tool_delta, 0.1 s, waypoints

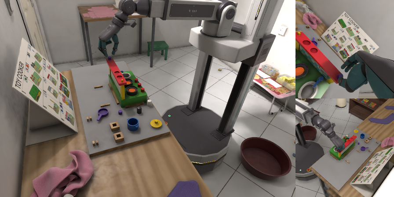R -171 439 925, 0 100 0, -84 0 -54, 24, tips 15 28 122, 24 67 123, 6 66 122, -8 29 71, -18 31 63. Base. Camera 1473, 2 61 79, 100 -4 0

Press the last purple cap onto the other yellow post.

R535512465500500463501t501499500i500501500m500502500r500501504l500501503 B501500500
